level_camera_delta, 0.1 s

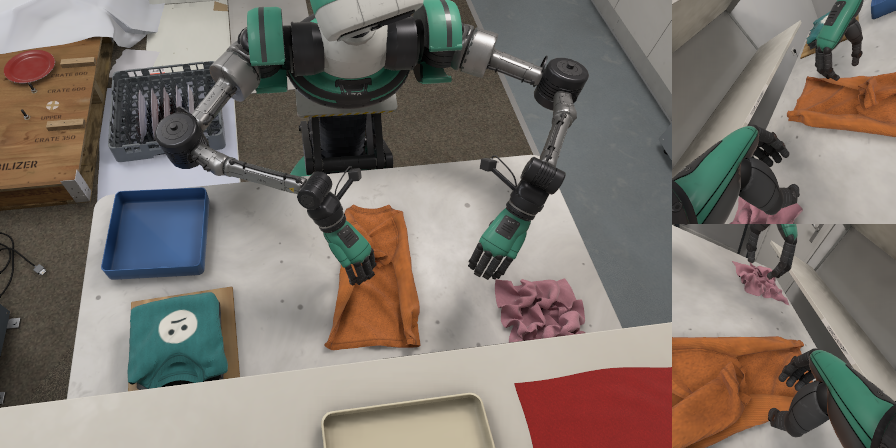R 60 1016 535, 0 100 0, 73 0 -68, 40, tips 15 19 125, 21 74 125, 4 74 125, -12 75 121, -28 77 109. L 334 965 525, 0 100 0, 61 0 79, 40, tips 15 -19 124, 21 -74 125, 4 -74 126, -12 -75 122, -28 -77 109. Base. Camera 1093, 1 85 53, 100 -2 0

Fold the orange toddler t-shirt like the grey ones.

R498500495499498500499t500502500i500499500m500499500r500497500l500497500 L500500500500500500501t500500500i500500500m500500500r500500500l500500500 B500500500
